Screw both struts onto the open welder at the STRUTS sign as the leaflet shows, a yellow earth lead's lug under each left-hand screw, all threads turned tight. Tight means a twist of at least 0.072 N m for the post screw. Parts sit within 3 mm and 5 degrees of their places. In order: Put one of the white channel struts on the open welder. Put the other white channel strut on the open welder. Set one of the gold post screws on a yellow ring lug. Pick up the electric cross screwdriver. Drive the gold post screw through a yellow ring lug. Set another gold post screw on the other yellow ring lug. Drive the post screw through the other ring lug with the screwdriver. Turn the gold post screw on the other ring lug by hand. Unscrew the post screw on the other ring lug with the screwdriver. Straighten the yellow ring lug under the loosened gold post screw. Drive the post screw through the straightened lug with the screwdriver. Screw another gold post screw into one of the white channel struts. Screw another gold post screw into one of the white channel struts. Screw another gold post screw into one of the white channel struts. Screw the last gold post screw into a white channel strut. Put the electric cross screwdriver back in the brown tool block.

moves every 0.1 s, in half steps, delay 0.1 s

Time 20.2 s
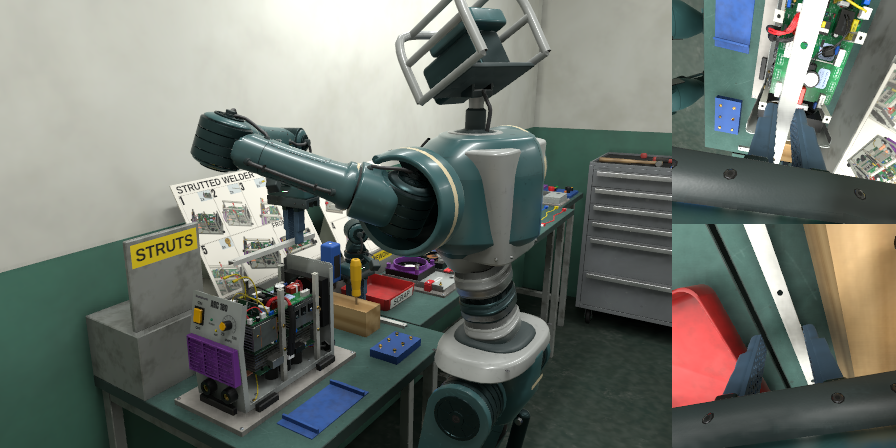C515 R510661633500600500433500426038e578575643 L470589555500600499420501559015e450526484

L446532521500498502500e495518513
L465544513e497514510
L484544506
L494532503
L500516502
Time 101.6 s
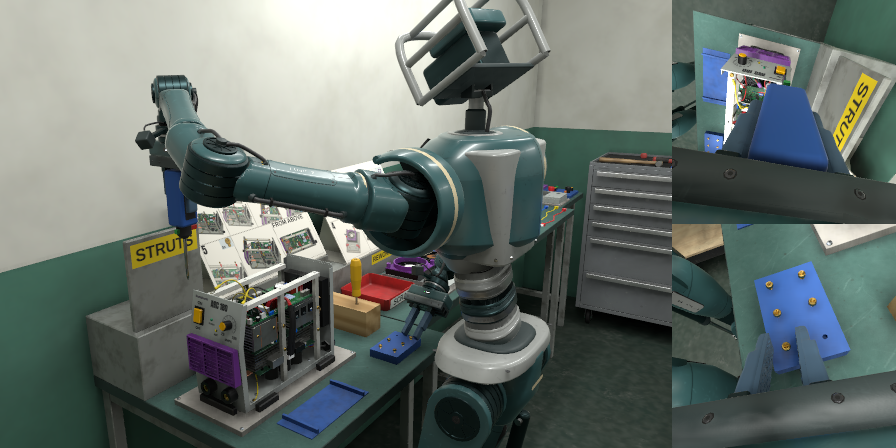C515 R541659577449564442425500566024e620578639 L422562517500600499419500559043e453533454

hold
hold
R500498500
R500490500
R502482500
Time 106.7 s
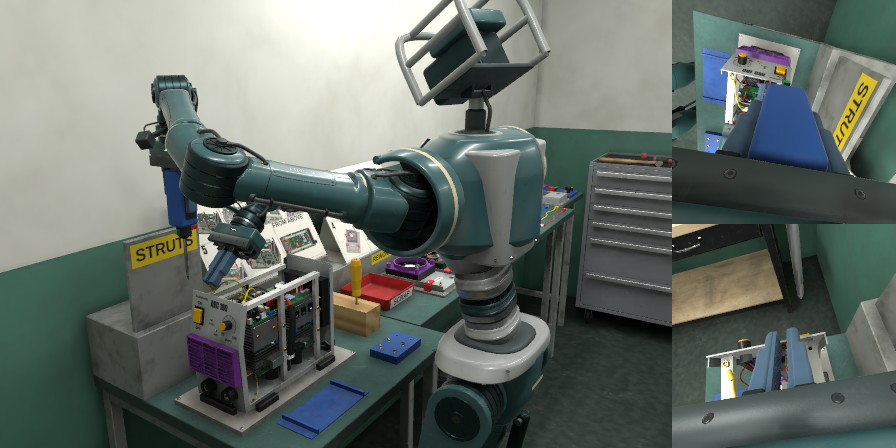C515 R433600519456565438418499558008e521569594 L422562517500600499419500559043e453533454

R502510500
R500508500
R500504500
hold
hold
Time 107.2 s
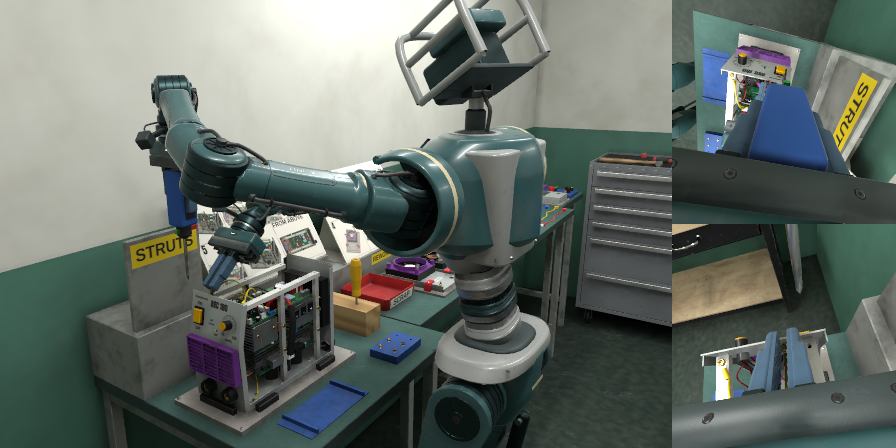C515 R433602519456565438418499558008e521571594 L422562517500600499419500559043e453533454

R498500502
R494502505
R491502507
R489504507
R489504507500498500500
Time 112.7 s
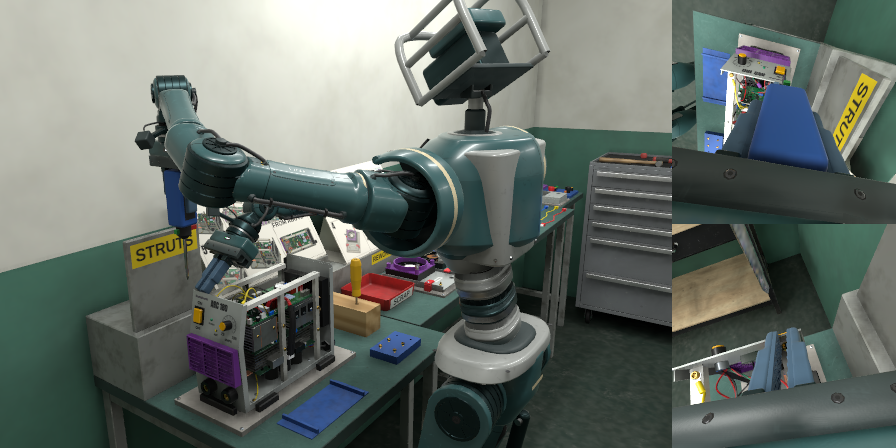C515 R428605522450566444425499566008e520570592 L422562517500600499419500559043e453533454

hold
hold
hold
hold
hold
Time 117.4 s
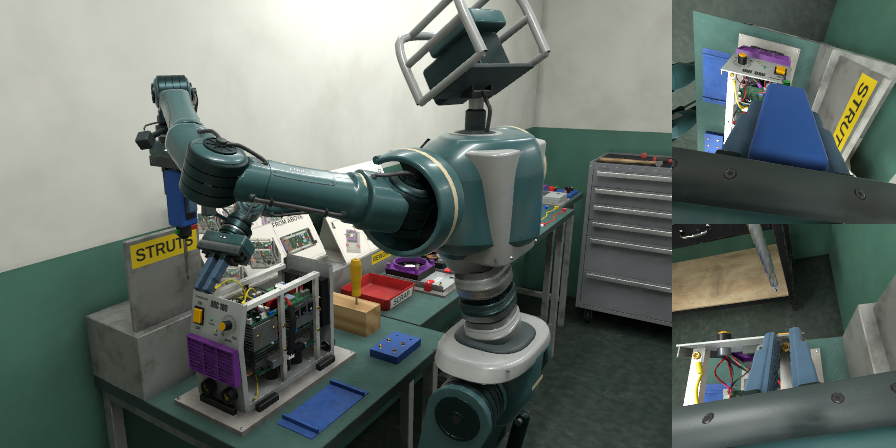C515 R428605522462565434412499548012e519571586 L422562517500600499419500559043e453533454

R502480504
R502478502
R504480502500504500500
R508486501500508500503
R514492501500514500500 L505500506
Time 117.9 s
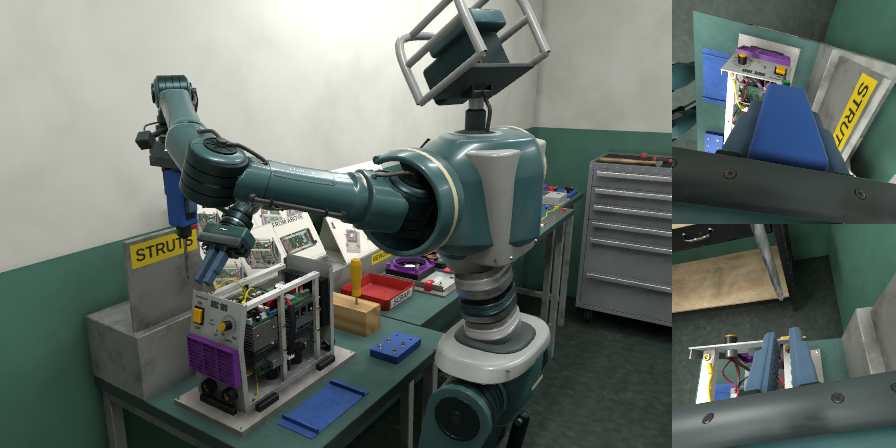C515 R429600522462565434413499549012e519569588 L422562517500600499419500559043e453533454

R520496500500520500500 L511502513
R524496500500522500500 L518508524
R522496498500522500500 L523512530
R518496498500518500500 L521516526
R516498498498512500500 L514518517502500500500
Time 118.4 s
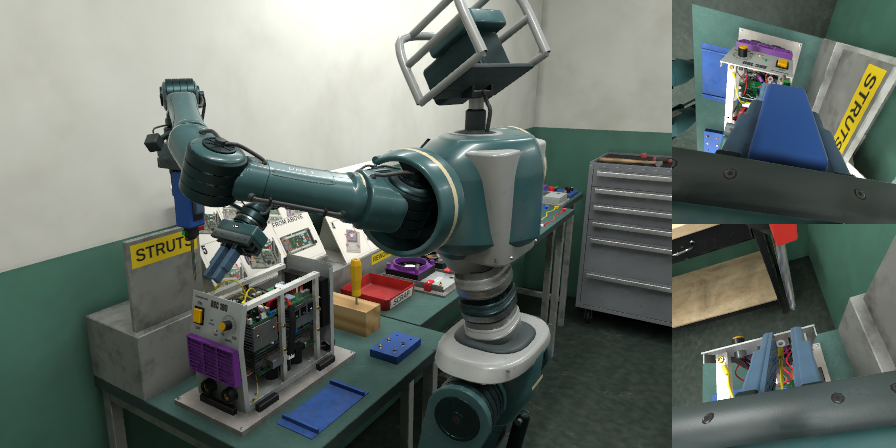C515 R434599522451565442422499563015e522568598 L426564522500600499419500559043e452533456

L507520507
R504500498 L502518502
L500510500
hold
hold
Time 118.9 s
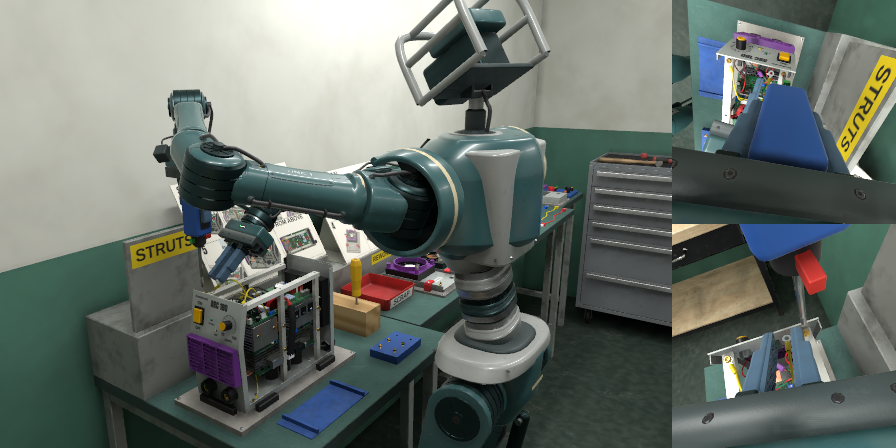C515 R436599522448564444426499567015e523567601 L427569524500600500419500559043e452535456

L502502502
L502508504
L502512504
L502510502
L500508500
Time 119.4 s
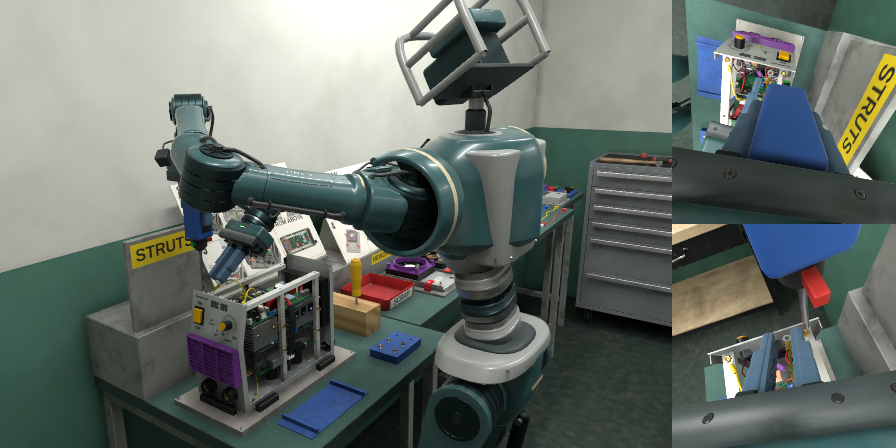C515 R436599522448564444426499567015e523567601 L428571525500600500419500559043e451535456

L500508500
L500506500
L500504502
L500504500
hold
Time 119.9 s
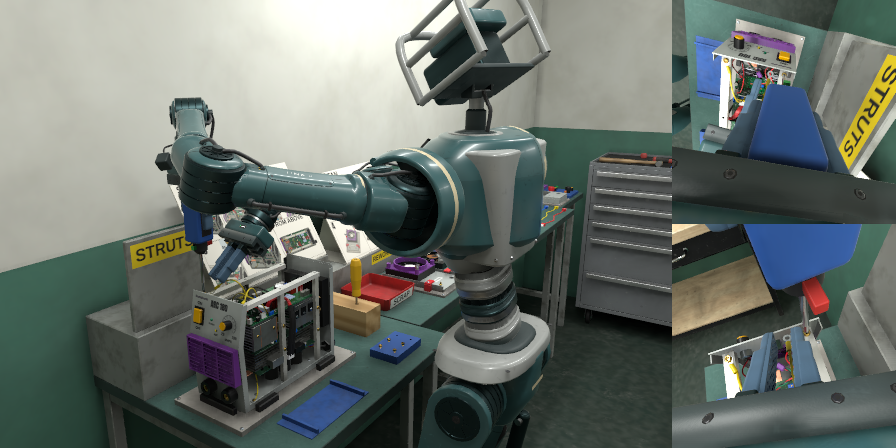C515 R436599522448564444426499567015e523567601 L428573525500600500419500559043e451536456

L500506500
hold
hold
hold
hold
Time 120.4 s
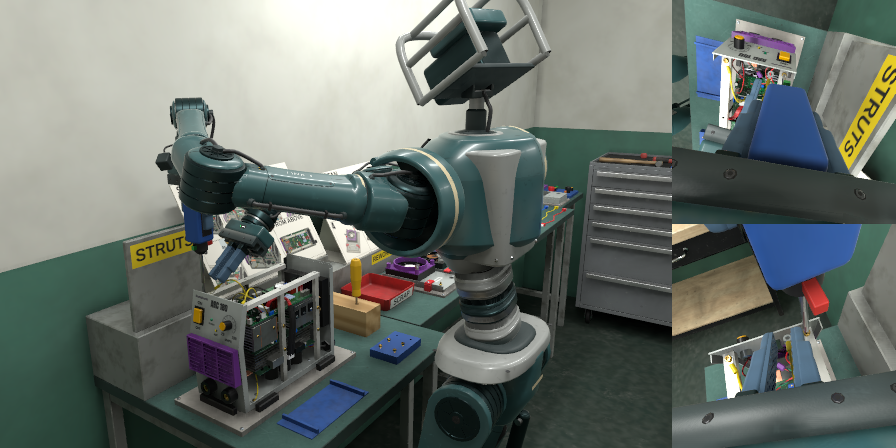C515 R436599522448564444426499567015e523567601 L428573525500600500419500559043e451536456

hold
hold
hold
hold
hold
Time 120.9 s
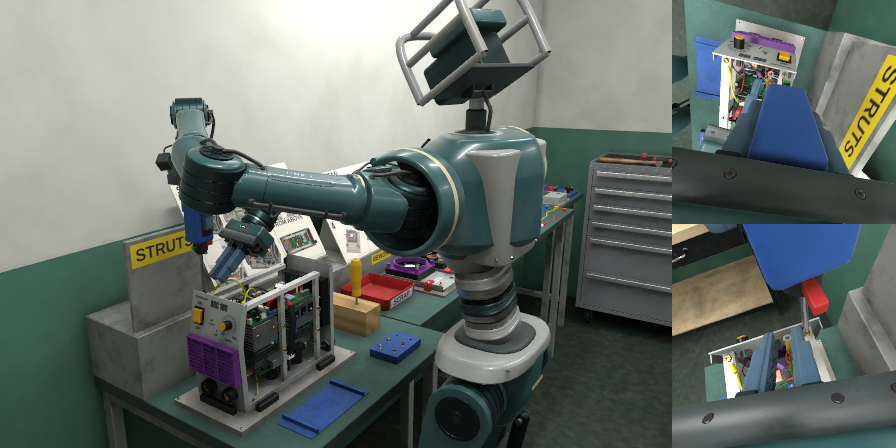C515 R436599522448564444426499567015e523567601 L428573525500600500419500559043e451536456

hold
hold
hold
hold
hold
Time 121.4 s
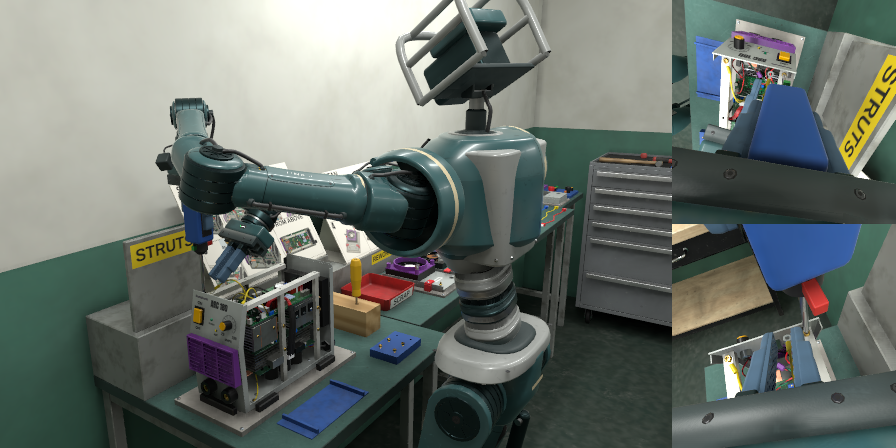C515 R436599522448564444426499567015e523567601 L428573525500600500419500559043e451536456

hold
hold
hold
hold
hold
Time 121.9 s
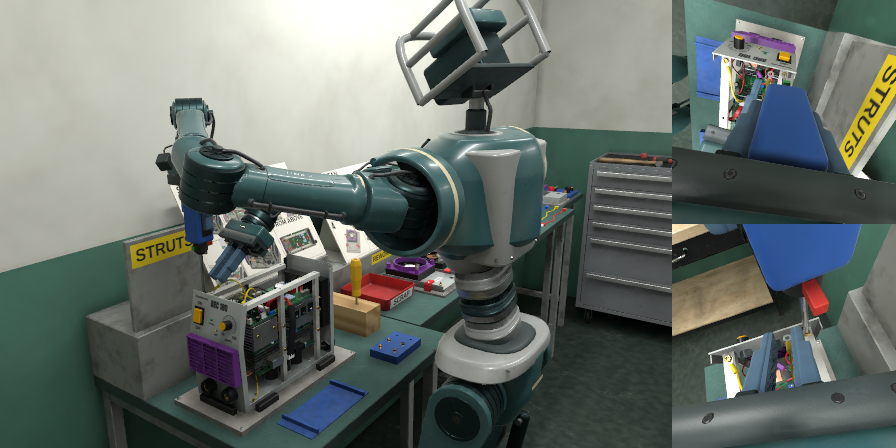C515 R436599522448564444426499567015e523567601 L428573525500600500419500559043e451536456

hold
hold
hold
hold
hold
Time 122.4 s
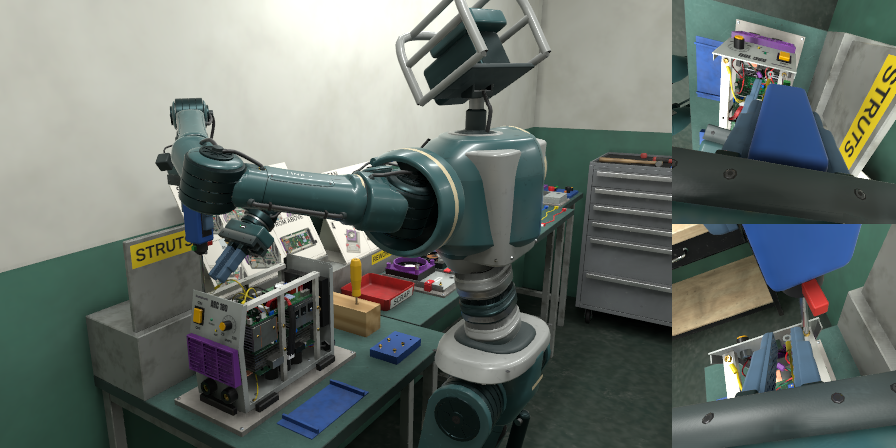C515 R436599522448564444426499567015e523567601 L428573525500600500419500559043e451536456

hold
hold
hold
hold
hold
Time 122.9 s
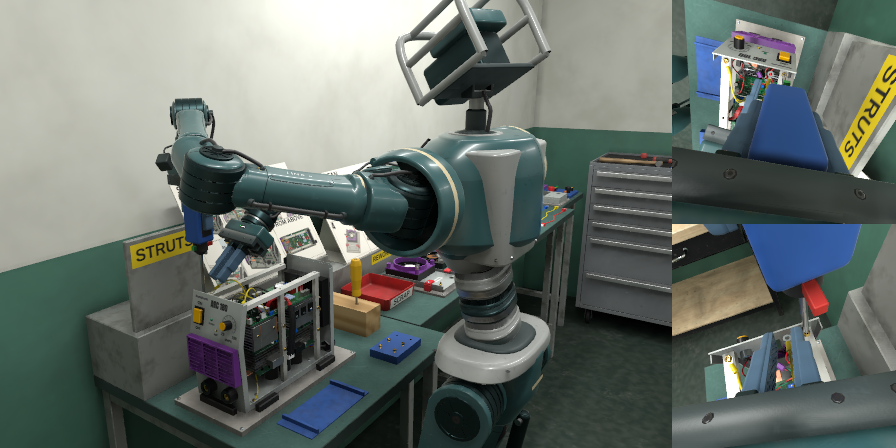C515 R436599522448564444426499567015e523567601 L428573525500600500419500559043e451536456

hold
hold
hold
hold
hold
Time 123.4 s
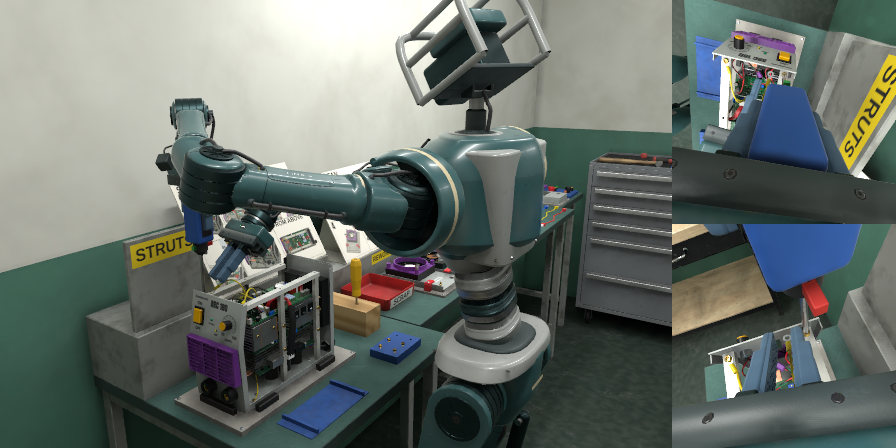C515 R436599522448564444426499567015e523567601 L428573525500600500419500559043e451536456

hold
hold
hold
hold
hold
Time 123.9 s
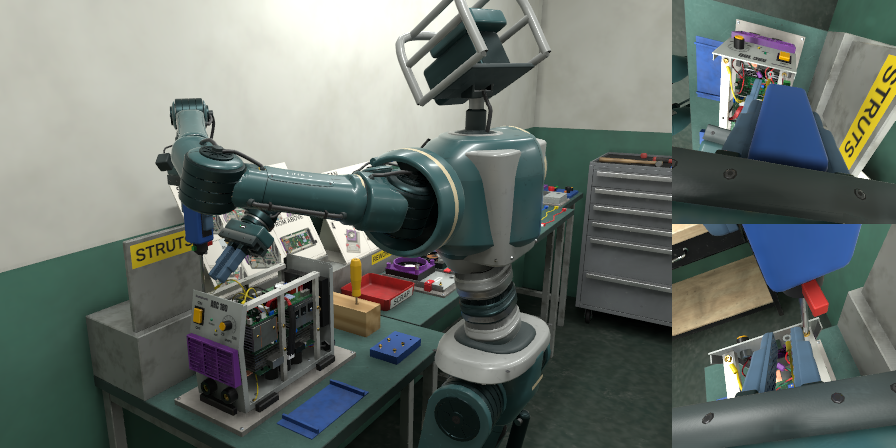C515 R436599522448564444426499567015e523567601 L428573525500600500419500559043e451536456

hold
hold
hold
hold
L500500500
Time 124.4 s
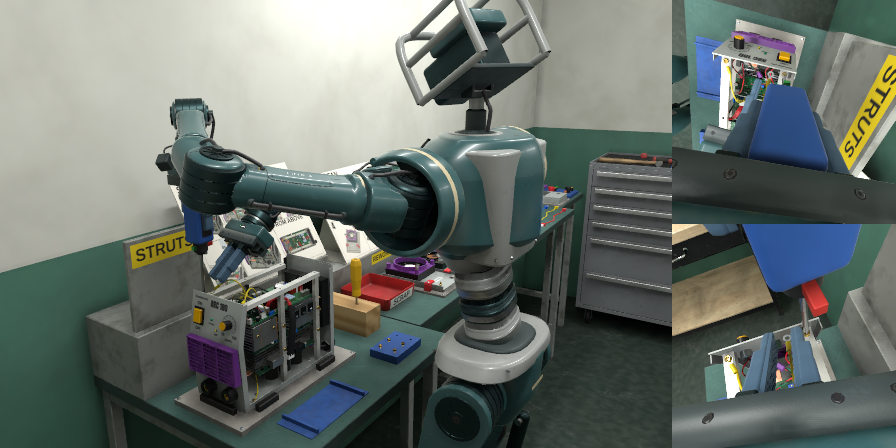C515 R436599522448564444426499567015e523567601 L428573525500600500419500559043e451536456

hold
L500498500
L500496502
L500494502
L500492500
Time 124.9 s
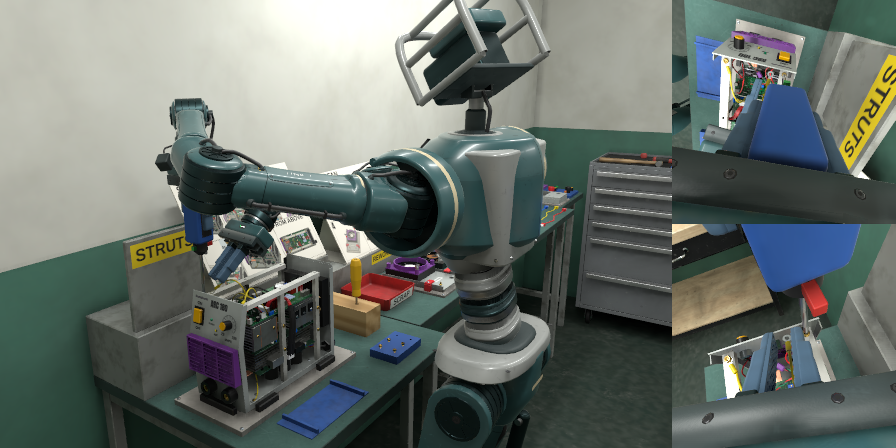C515 R436599522448564444426499567015e523567601 L428573525500600500419500559043e451536456

L500490500
L500492500
L500492500
L500492500
Le502490500
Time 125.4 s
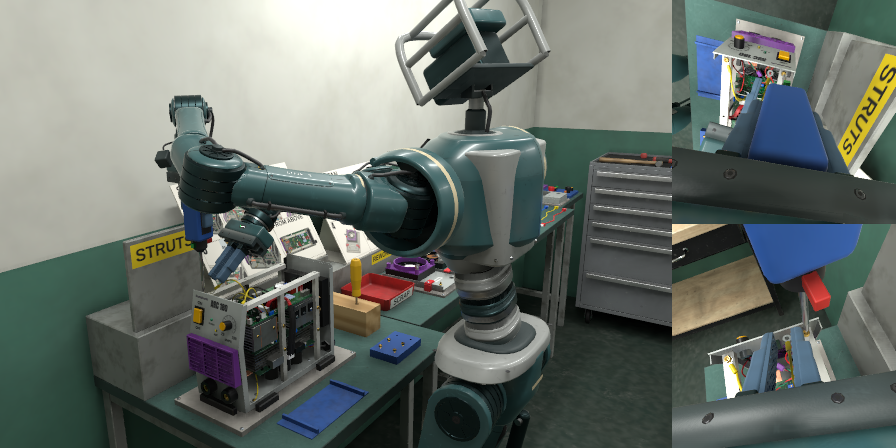C515 R436599522448564444426499567015e523567601 L428571525500600500419500559043e451536456

hold
hold
hold
L500488500
L500478498
L497470494
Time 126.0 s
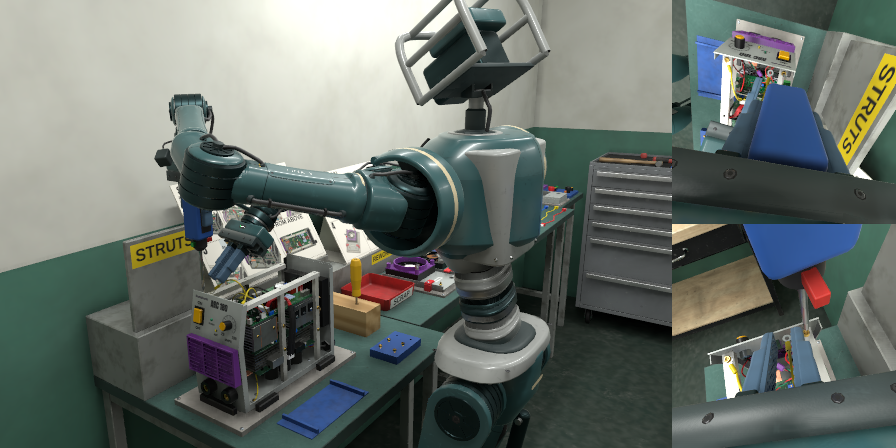C515 R436599522448564444426499567015e523567601 L428570525500600500419500559043e452534456

R498500500502500500497 L493470487
R490500501502502500500 L484472477
R480498502500506500500 L477476468
R472498503500508500500 L477482470
R468500503500510500500 L484488477
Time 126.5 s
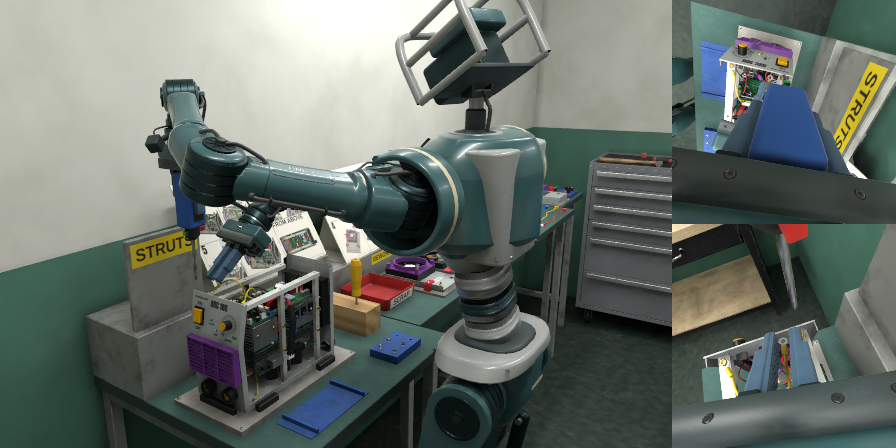C515 R434599522447565445427499568012e522566599 L425564520500600500419500559043e452533455

R474504503500508500500 L493492489
R484510502
R494516499
R498518498
R500512498
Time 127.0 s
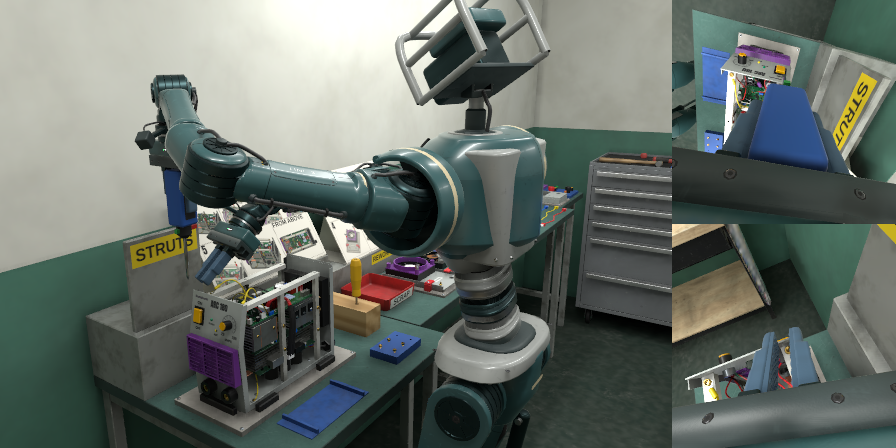C515 R428601522445565448431499572012e520567595 L423562517500600500419500559043e453533454

hold
hold
hold
R500504502
R500510502
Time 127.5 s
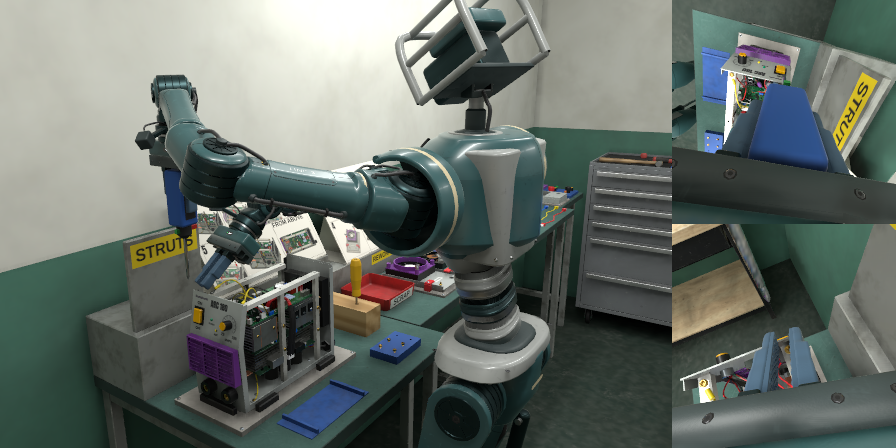C515 R428602522445565448431499572012e521567594 L423562517500600500419500559043e453533454

R500512500
R500510500
R502508500
R502506500
hold
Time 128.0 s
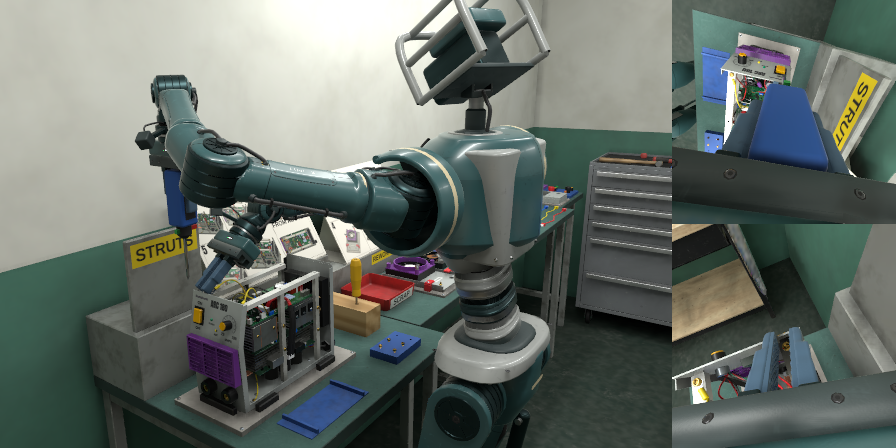C515 R428605522445565448431499572012e521569594 L423562517500600500419500559043e453533454

hold
R500500500500500500488
hold
hold
hold
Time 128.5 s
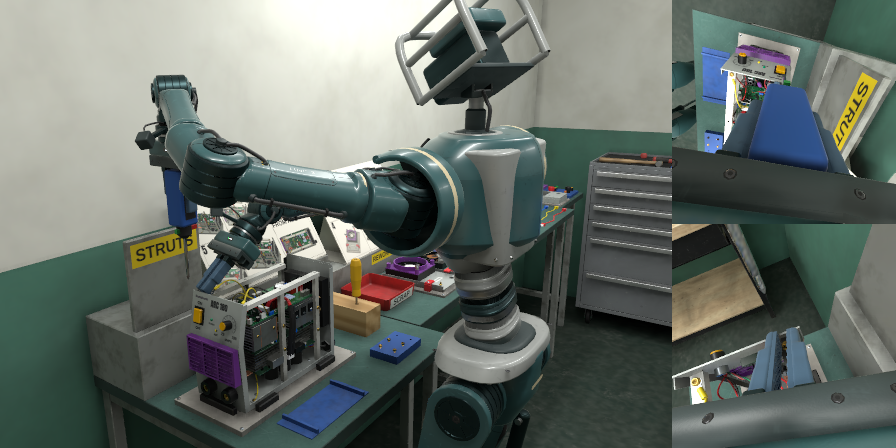C515 R428605522445565448431499572005e521569594 L423562517500600500419500559043e453533454

R496504496500498500500
R496504496500490500500
R500504500500480500500
R502500502500472500500
R502500502500470500500
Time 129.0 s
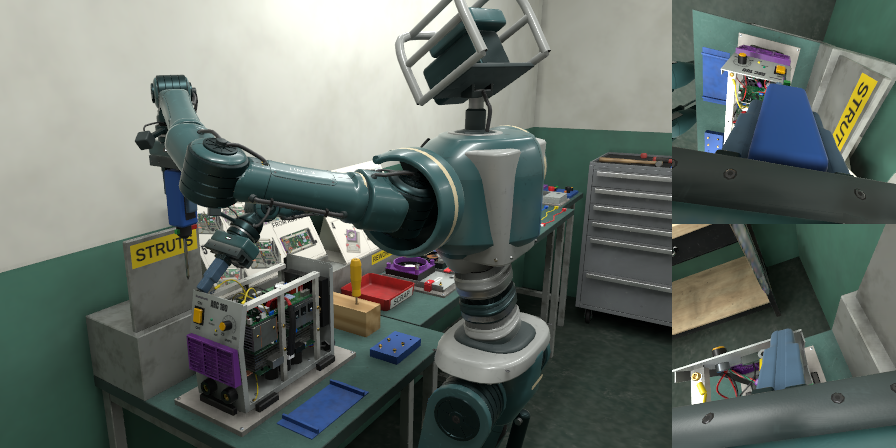C515 R428605522450564442424499565000e521570593 L423562517500600500419500559043e453533454

R502500500500470500500
R502500500500474500500
R502500500500484500500
R502498500
R502498500
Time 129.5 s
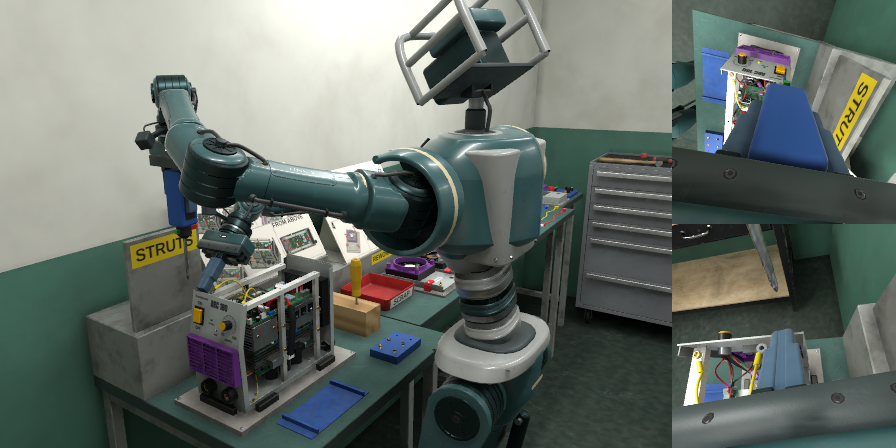C515 R428605522463564433412499548000e519570586 L423562517500600500419500559043e453533454

hold
R500498500
hold
R500498500
hold
R500500500500500500513
R500500500
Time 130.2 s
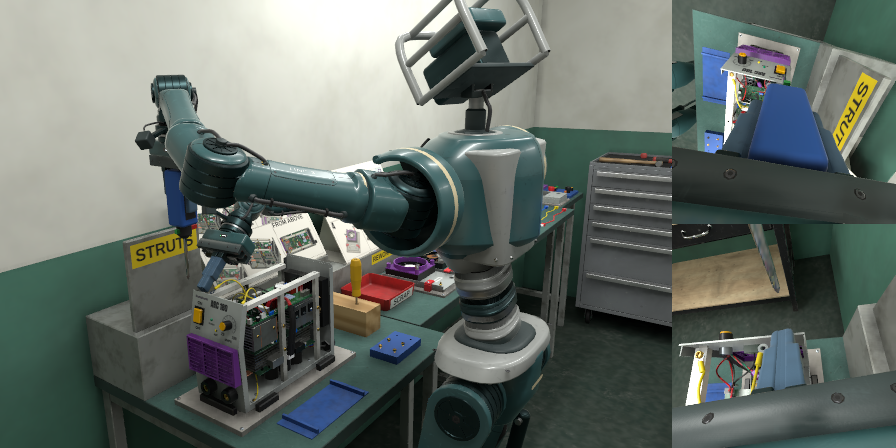C515 R428604522463565433412499548000e519570586 L423562517500600500419500559043e453533454

hold
hold
R500500500500502500500
R500500500500510500500
R500500502500522500500
